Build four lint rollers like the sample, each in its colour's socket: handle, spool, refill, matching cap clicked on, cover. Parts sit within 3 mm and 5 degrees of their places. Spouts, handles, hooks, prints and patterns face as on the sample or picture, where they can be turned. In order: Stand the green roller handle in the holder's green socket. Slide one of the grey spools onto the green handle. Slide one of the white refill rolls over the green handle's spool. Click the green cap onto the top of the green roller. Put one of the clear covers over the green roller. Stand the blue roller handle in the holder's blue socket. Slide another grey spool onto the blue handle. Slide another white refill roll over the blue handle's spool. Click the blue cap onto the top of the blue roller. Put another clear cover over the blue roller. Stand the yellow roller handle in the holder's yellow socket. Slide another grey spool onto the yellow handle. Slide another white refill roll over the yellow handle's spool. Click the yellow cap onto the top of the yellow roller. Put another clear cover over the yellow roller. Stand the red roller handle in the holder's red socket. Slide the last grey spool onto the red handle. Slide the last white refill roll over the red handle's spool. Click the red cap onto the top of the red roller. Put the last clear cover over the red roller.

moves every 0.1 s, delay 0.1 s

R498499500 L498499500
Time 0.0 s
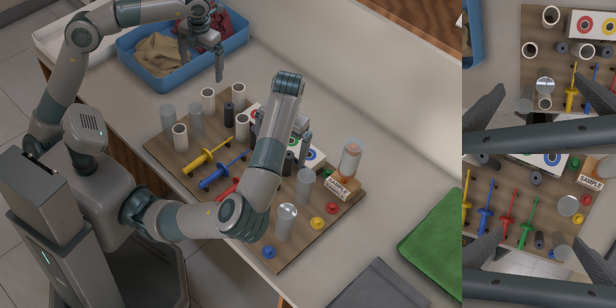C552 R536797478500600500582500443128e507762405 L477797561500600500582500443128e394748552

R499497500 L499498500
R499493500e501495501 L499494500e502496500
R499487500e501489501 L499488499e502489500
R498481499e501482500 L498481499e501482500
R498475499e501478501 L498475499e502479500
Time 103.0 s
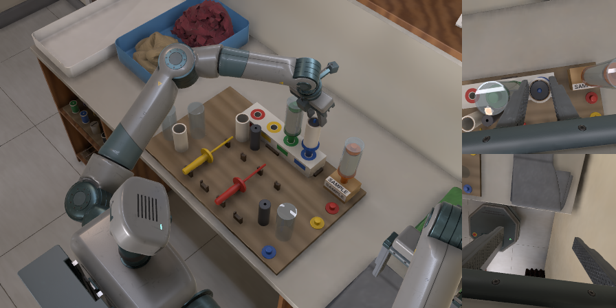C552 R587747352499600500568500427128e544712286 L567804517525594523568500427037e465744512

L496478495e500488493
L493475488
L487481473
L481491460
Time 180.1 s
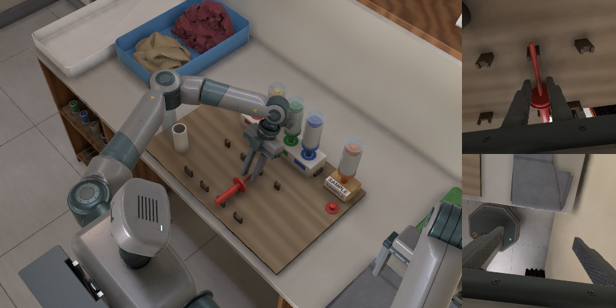C552 R587747352499600500568500427128e543713287 L514853495470591472568500427028e451786530

hold
hold
L499499500500500500472
hold
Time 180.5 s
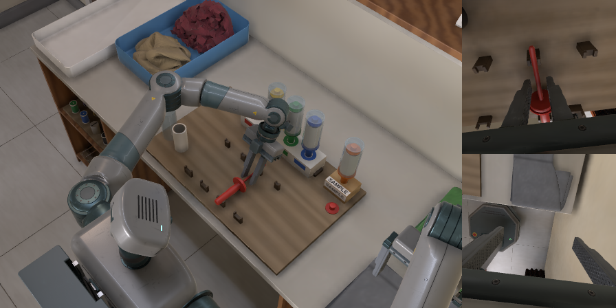C552 R587747352500600500568500427128e543713287 L514855495470591472568500427028e451787530

hold
hold
L499498500
L499492500
L498484500
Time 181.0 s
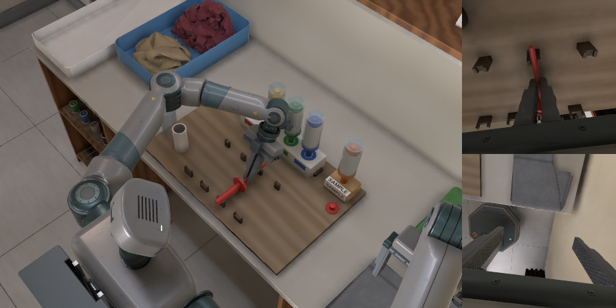C552 R587747352499600500568500427128e543713287 L514855495470591472568500427007e451787530

L496471501501500499500e495483501
L493461502502500497500e491474502
L487458506505501492500e475472507
L480462509508502488500
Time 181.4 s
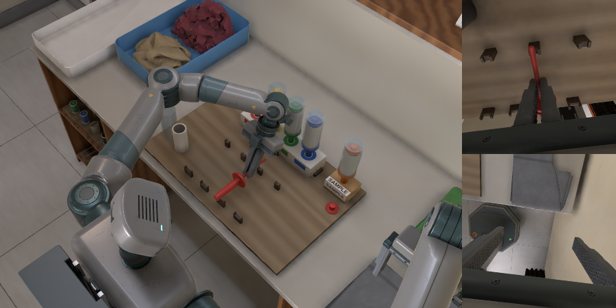C552 R587747352499600500568500427128e543713287 L514846495472592473568500427007e449781530

L476468512511503485500
L476472514512503483500
L479474516512503483500
L482474519512503482500
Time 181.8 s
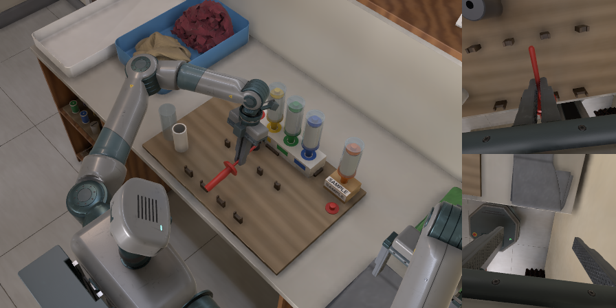C552 R587747352499600500568500427128e543713287 L506834499488598486566498425007e434773534

L488474524512503483500
L494475528512503483500
L500476532512503483500
L505477534512503482500e465498500
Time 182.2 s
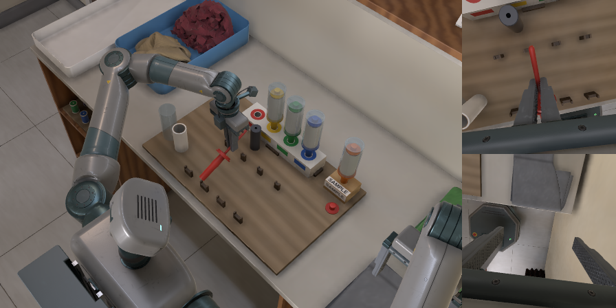C552 R587747352499600500568500427128e544713287 L502825507510600502562495422007e416770536

L509479535513503482500e468501500
L512480535513503482500e472502499
L515481535513503482500
L517481535513503482500
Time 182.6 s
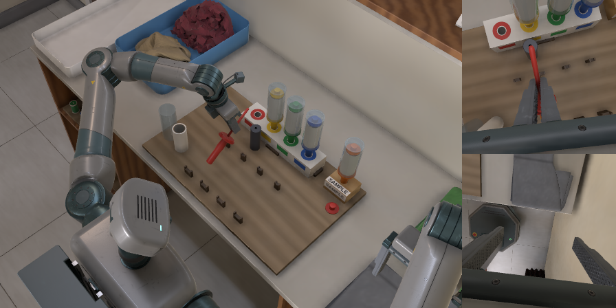C552 R587747352499600500568500427128e544713287 L505817520532594516558495419007e404770536

L518482534512503482500
L518482534512503482500
L518483534513502482500
L519482534513502482500
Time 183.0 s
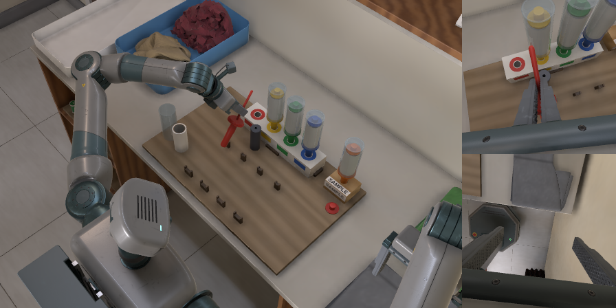C552 R587747352500600500568500427128e544713287 L511811533552581528554495416007e396773535

L519482533513503482500
L519483534513503482500
L519485535513503481500
L519488536512503482500
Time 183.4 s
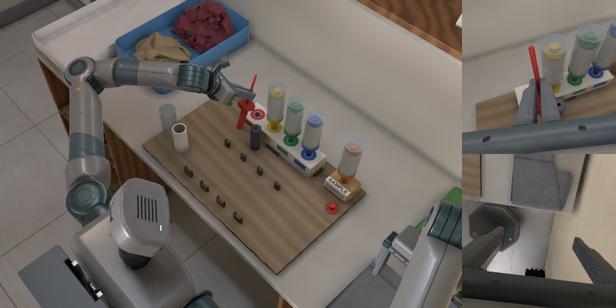C552 R587747352500600500568500427128e544713287 L518805545568562538550498413007e390779535

L517498533510502485500e492518500
L515508528507501490500e498516501
L509514518504501494500e501511500
L504515509e501511501
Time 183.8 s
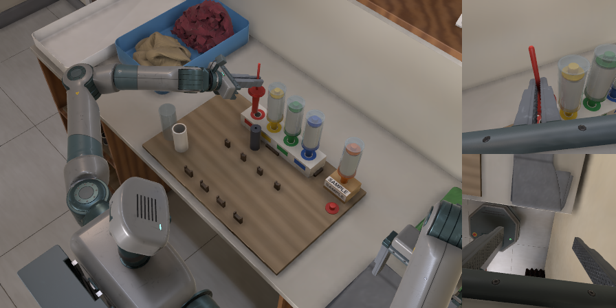C552 R587747352500600500568500427128e544712287 L525804558580543542547500412007e387785535

Le501507500
L499503500
hold
hold
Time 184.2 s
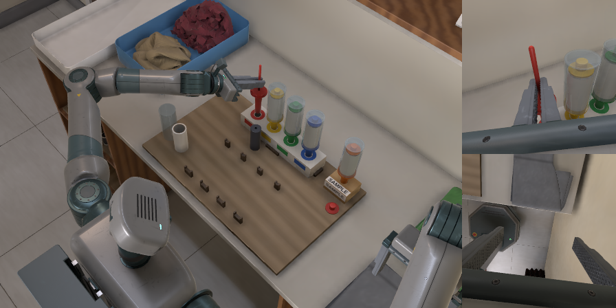C552 R587747352500600500568500427128e544712287 L526808560581541543547500412007e387788535

hold
hold
L500498499
L501498498
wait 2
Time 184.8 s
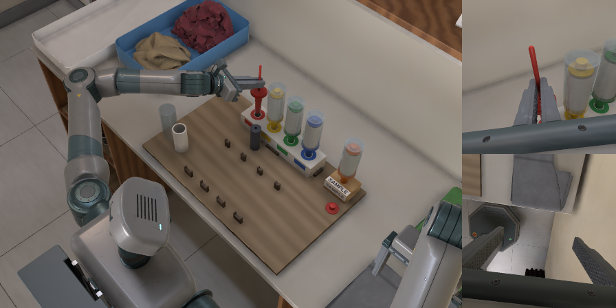C552 R587747352500600500568500427128e544712287 L526808560581541542547500412007e387788535

hold
L498502499
L498506499
L498509500
